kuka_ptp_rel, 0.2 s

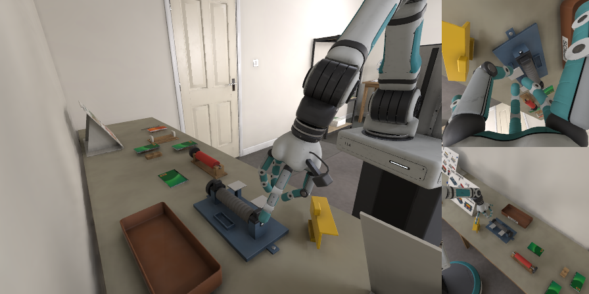R joints -25 19 107 -23 51 102, 568 152 145, 21 -24 -95, 43 -85 31, 25, tips 0 -20 146, 112 -36 129, 12 17 146, -12 17 147, -113 -36 129. Torso joints 606. Base. Camera 794 523 421, -23 -90 -36, -96 26 -6

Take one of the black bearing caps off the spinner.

PTP_REL {A1 4.85, A2 4.15, A3 -5.71, A4 9.61, A5 1.77, A6 -8.15}
